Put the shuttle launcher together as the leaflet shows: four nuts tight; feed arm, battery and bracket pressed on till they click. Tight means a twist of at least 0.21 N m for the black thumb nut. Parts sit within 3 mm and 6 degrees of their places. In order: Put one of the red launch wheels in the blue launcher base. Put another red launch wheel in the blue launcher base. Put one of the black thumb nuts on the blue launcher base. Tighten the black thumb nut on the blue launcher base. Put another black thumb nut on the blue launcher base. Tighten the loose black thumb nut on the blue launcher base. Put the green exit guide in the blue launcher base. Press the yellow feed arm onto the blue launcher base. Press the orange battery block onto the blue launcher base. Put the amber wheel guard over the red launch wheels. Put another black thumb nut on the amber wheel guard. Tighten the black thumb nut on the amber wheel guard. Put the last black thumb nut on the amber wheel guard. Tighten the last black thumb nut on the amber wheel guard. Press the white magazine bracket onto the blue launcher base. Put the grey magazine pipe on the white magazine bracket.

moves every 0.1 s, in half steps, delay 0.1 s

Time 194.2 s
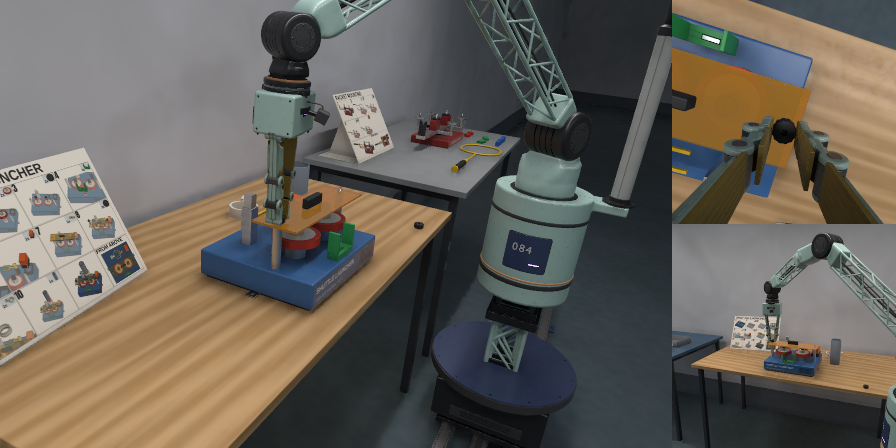C521 R478591507499600500464500407028e566455568

R507500499499582497500
R507500499499582497500
R507500499499584497500
R505500498499584497500
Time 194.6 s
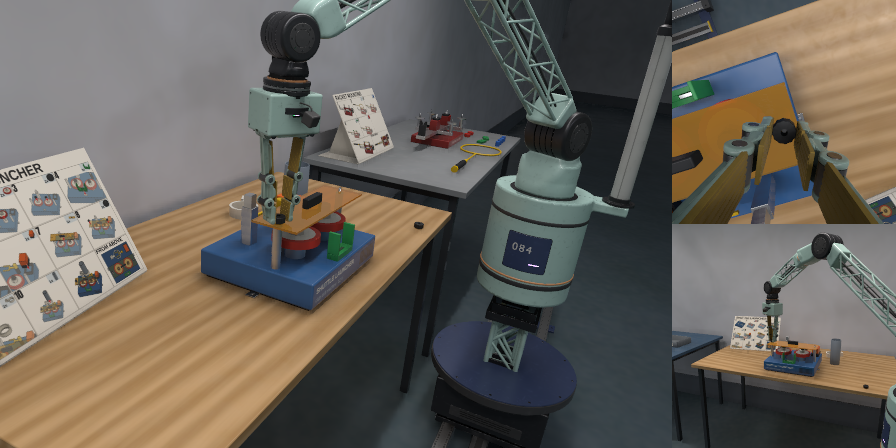C521 R479592508499600500417500444028e566455568

R505500498499570497500
R505500498498548499500
R505500498498534499500
R504500497498528499500
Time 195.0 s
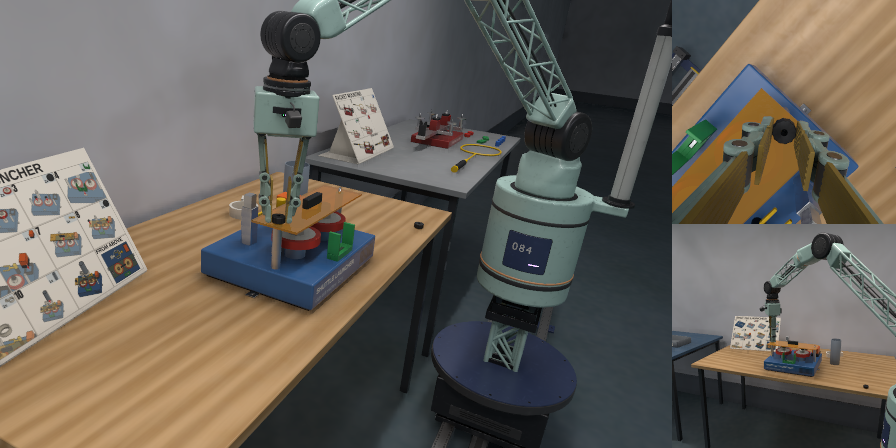C521 R479592508499600500401499487028e566455568

R504500497499528497500
R504500497498528499500
R504500497498534499500
R504500497498554499500
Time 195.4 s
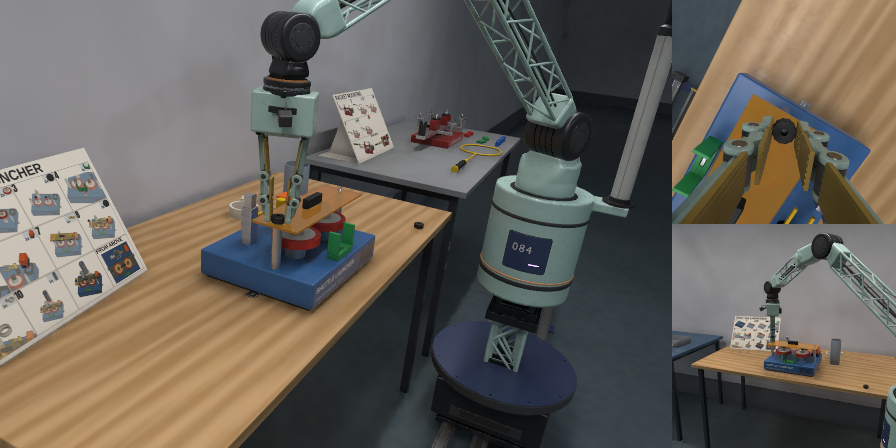C521 R479592508500600500400500505028e566455568

R504500497499572497500
R504500497499582497500
R504500497498578499500
R502500496498550499500
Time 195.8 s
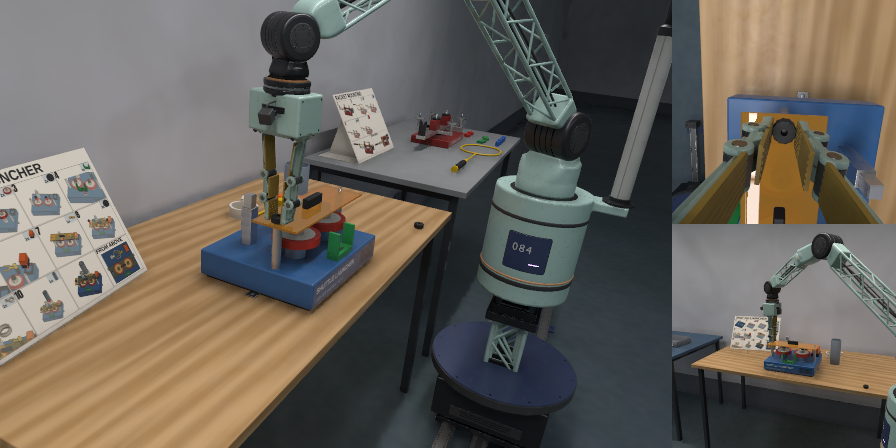C521 R479592508500600500418500557028e566455568

hold
hold
hold
R500500500500500500500
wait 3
R501500498500492500510
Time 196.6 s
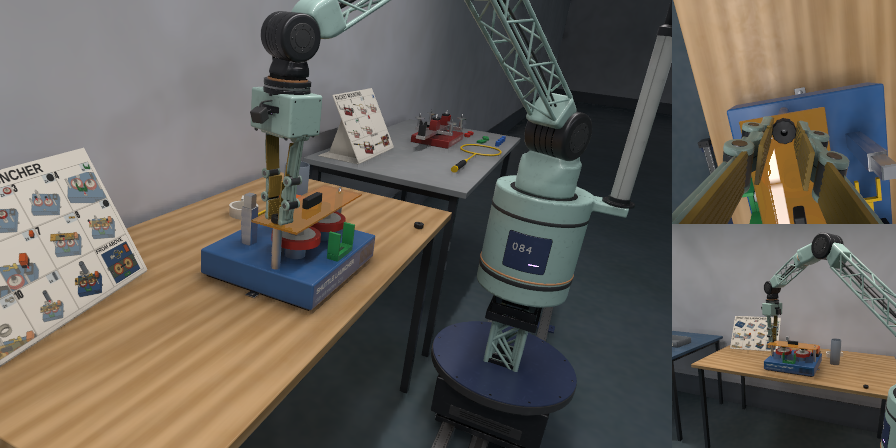C521 R479592508500600500428500569028e566455568

R501500498500482500509
R501500498500456500500
R501500498500432500500
R500500500500418500500
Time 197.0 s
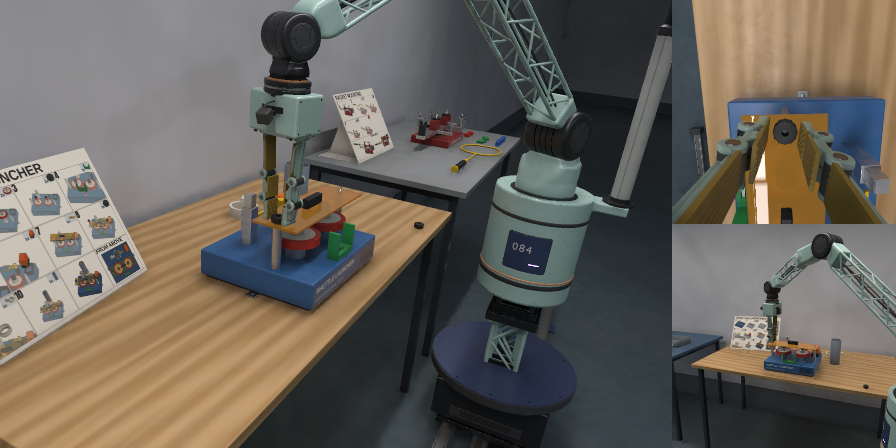C521 R479592507500600500414500551037e566455568

R500500500500416500500
R500500500500416500500
R500500500500416500500
R500500500500416500500
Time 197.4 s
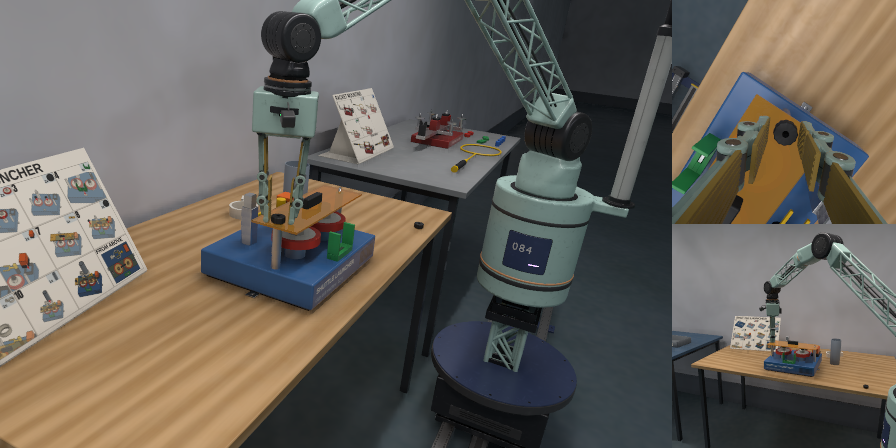C521 R479592507500600500400500492037e566455568

R500500500500416500500
R500500500500416500500
R500500500500416500500
R500500500501416498500
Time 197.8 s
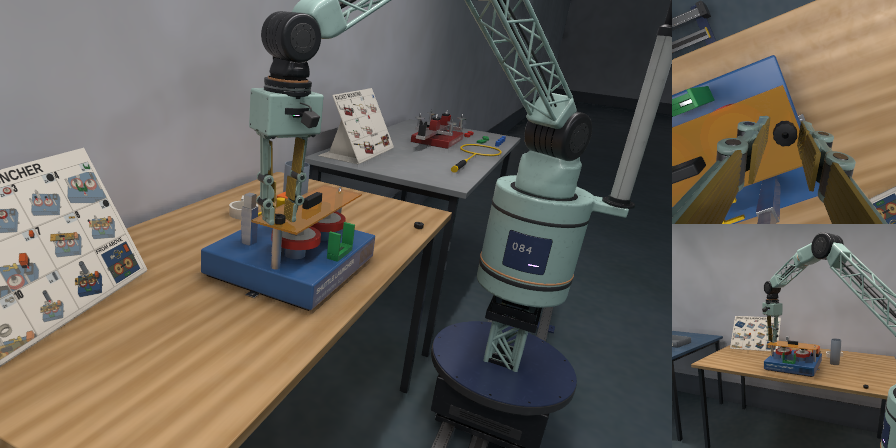C521 R479592507500600500423500436037e566455568

R500500500500416500500
R500500500500418500500
R502500501500418500500
R500500500500416500500
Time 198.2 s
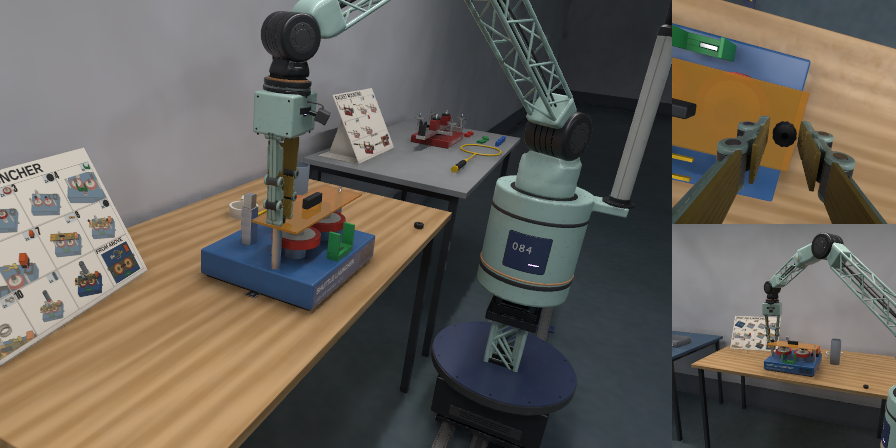C521 R479591507500600500474500403037e566455568

R500500500500416500500
R500500500500416500500
R500502500500416500500
R500500500500418500500
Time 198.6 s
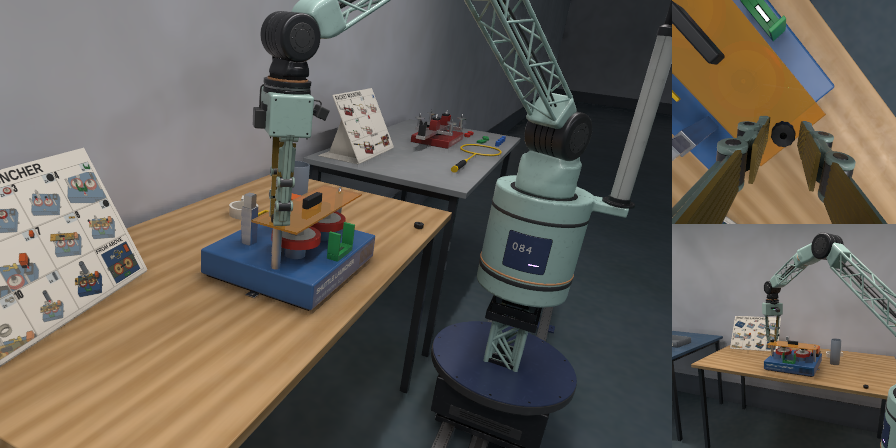C521 R479592507500600500528500404037e566455568

R500498500500418500500
R500500500500416500500
R500500500500416500500
R500500500500416500500
